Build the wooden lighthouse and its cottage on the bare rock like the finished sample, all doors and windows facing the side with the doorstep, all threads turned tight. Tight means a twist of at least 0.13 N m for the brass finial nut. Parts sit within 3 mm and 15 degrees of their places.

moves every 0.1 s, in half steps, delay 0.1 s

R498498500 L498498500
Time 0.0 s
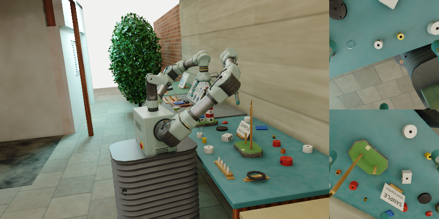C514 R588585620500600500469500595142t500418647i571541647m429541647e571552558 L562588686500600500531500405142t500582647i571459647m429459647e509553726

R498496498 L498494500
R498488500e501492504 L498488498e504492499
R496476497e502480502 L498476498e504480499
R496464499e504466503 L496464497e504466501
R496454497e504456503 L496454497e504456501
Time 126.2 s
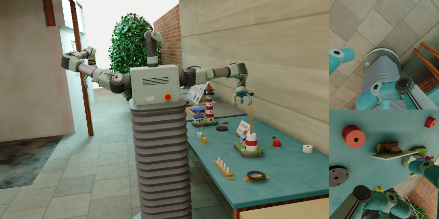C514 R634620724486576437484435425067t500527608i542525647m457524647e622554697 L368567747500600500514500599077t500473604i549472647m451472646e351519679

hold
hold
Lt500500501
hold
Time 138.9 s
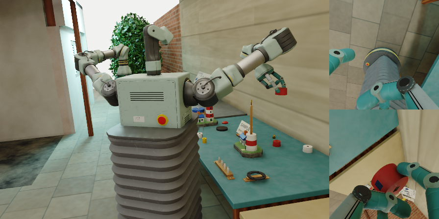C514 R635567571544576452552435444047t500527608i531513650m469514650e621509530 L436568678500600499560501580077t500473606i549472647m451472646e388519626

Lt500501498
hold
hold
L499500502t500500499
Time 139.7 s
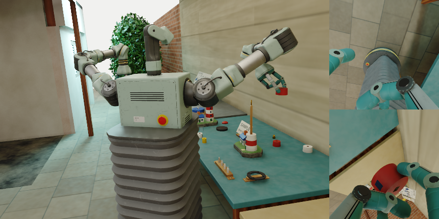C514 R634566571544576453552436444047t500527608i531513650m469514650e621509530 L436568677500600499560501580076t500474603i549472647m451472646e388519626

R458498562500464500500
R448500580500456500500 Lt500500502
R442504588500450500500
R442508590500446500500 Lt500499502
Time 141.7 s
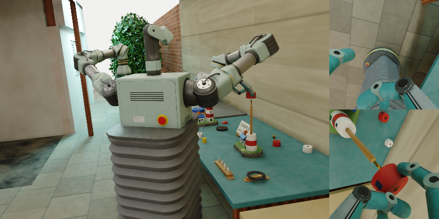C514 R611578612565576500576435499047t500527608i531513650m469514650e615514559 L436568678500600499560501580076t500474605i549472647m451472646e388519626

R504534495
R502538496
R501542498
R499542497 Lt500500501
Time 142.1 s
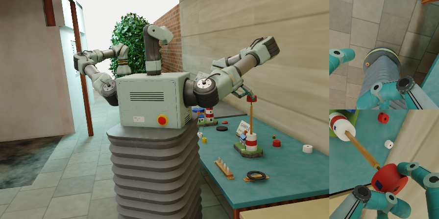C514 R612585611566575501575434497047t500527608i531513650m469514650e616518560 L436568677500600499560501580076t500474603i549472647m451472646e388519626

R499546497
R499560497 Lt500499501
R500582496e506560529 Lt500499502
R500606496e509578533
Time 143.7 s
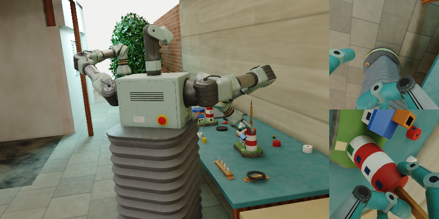C514 R611630612566575501575434497047t500527608i532512650m470514649e618548572 L436568678500600499560501580076t500474605i549472647m451472646e388519626

R499498497i515509500m485509500
Ri516509500m484509500
Ri507506499m492506499 Lt500500498
R501498498i498503498m500502498 Lt500500497
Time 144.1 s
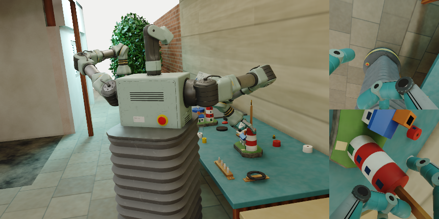C514 R611630611566575501575434497070t500527608i547522650m455523649e618548572 L436568677500600499560501580076t500474605i549472647m451472646e388519626

Ri495502498m504500498
Ri495501497
Rm502500499
Rt500500497i499500499 Lt500500501
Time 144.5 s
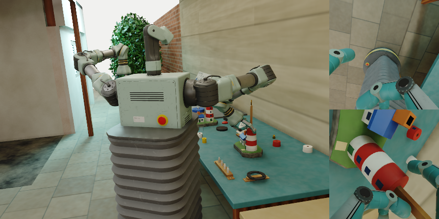C514 R611630611566575501575434497064t500526605i541523647m459523647e618548572 L436568677500600499560501580076t500474604i549472647m451472646e388519626

Rt500499496
Lt500500501
Rt500499498 Lt500500501
Rt500500499 Lt500500502
Lt500500502
R483486499
R452468498t500500501 Lt500500498
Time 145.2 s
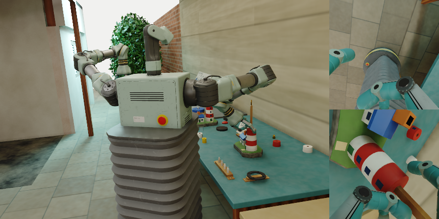C514 R611630611566575501575434497064t500526603i541523647m459523647e618548572 L436568677500600499560501580076t500474607i549472647m451472646e388519626

R419444500 Lt500500497
R394424500t500500502
R402404499
R431382497t500501502e464422521
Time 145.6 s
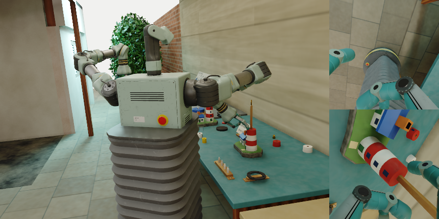C514 R597620612566575501575434497064t500526605i541523647m459523647e610540581 L436568677500600499560501580076t500474604i549472647m451472646e388519626

R476366496t500501502e485410484 Lt500500501
R515356496498500499500e504400453
R546358495t500500501e514402431 Lt500500501
R564362494498498499500e521410415 Lt500500502
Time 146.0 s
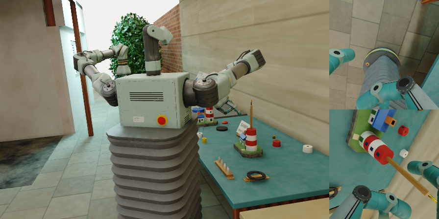C514 R593597612567575501575433498065t500527607i541523647m459523647e609523575 L435568678500600499560501580077t500473604i549472647m451472646e388519626

R581372495
R597384496500498500500 Lt500500502
R614402495500498500500
R629424493 Lt500500498
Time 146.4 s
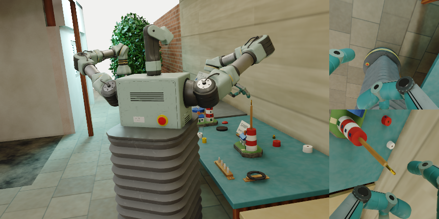C514 R608576611566575501575434499064t500527608i541523647m459523647e614511557 L436568677500600499560501580076t500474607i549472647m451472646e388519626

R640446491 Lt500500497
R648466493
R651482492499498497500
R653496493e535544457
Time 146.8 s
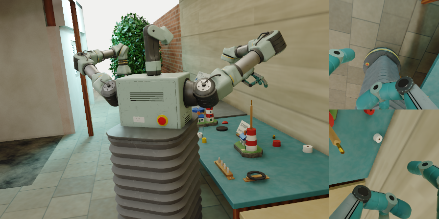C514 R632567611566575502575434499064t500527607i541523647m459523647e620512544 L436568677500600499560501580077t500473604i549472647m451472646e388519626

R648510493
R646528494501498498500 Lt500500501
R637548494
R626574494501496498500 Lt500500502
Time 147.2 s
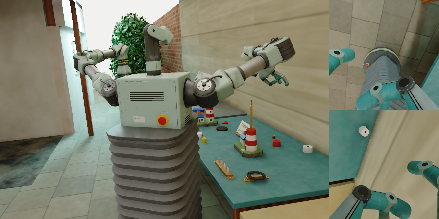C514 R661571610566575502575434501064t500527608i541523647m459523647e626521538 L436568677500600499560501580077t500473604i549472647m451472646e388519626

R608596494 Lt500500502
R588616494 Lt500500502
R567630498501498498500
R547642497 Lt500500498
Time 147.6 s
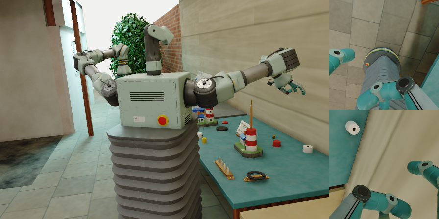C514 R677587610566575502575434502064t500527607i541523647m459523647e629533539 L436568677500600499560501580077t500473607i549472647m451472646e388519626

R534646498501498498500 Lt500500497
R527650499
R525648498500496500500
R525648498
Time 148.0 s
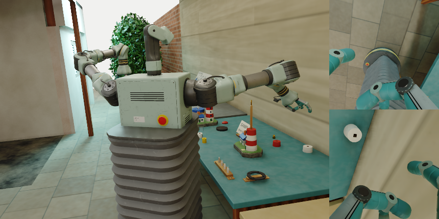C514 R685612609567574502574433502064t500527608i541523647m459523647e630547543 L436568677500600499560501580077t500473604i549472647m451472646e388519626

R523648497 Lt500500501
R521648497
R516636499 Lt500500501
R510616498 Lt500500501
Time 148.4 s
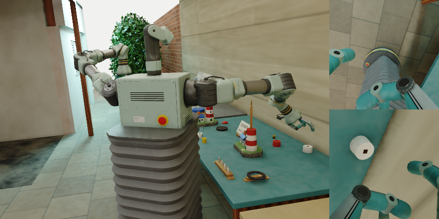C514 R690641609567575503575433504064t500527608i541523647m459523647e628562550 L436568677500600499560501580077t500473605i549472647m451472646e388519626

R503580499 Lt500500502
R498542499 Lt500500502
R496512498
Lt500500498
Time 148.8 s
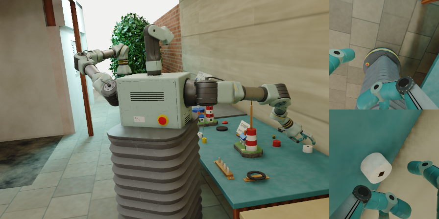C514 R691652609567575503575433504064t500527607i541523647m459523647e626569553 L436568677500600499560501580077t500473607i549472647m451472646e388519626

Lt500501497
hold
hold
hold
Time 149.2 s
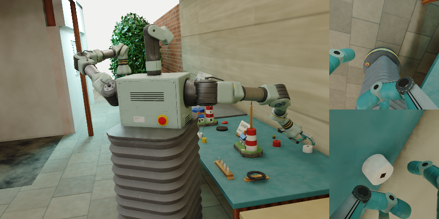C514 R690652609566575503575433504064t500527608i541523647m459523647e626569553 L436568677500600499560501580076t500474604i549472647m451472646e388519626

R496496500
hold
Lt500499501
hold
R499496497 Lt500499502
Lt500500501
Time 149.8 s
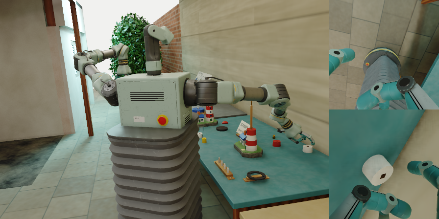C514 R690652610566575503575433504064t500527608i541523647m459523647e626569554 L436568677500600499560501580077t500473605i549472647m451472646e388519626

R500494496500498500500 Lt500501498
R498490481497490501500
R493484462494480504500
R489480438490470507500
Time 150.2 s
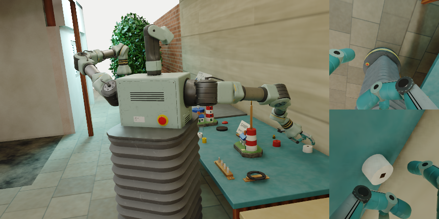C514 R690651608566575506575434509064t500527607i541523647m459523647e628567550 L436568678500600499560501580076t500474603i549472647m451472646e388519626

R486478419487462509500
R486478410482456510500
R485478407481452509500 Lt500500501
R483480407481452507500
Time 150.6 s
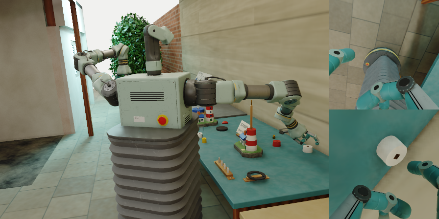C514 R688648595560579513574439530064t500527608i541523647m459523647e633560530 L436568677500600499560501580076t500474603i549472647m451472646e388519626

R483480407480452506500 Lt500499501
R483480407480452504500 Lt500499502
R484480409479452502500
R484480409480452500500
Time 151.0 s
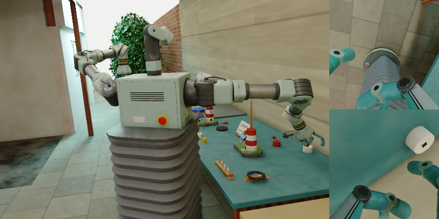C514 R685645579553583520563447557064t500527607i541523647m459523647e633558510 L436568677500600499560501580077t500473605i549472647m451472646e388519626

R485482412481454498500 Lt500501498
R486486424484462497500
R490490440486470498500
R492494464492480499500 Lt500500499
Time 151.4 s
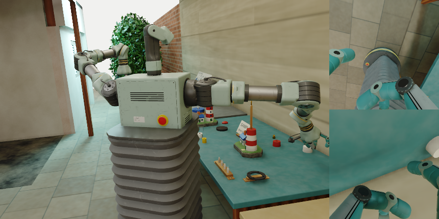C514 R683643564548585524543454578064t500527608i541523647m459523647e629558494 L436568677500600499560501580076t500474604i549472647m451472646e389519626

hold
hold
Lt500500501
hold
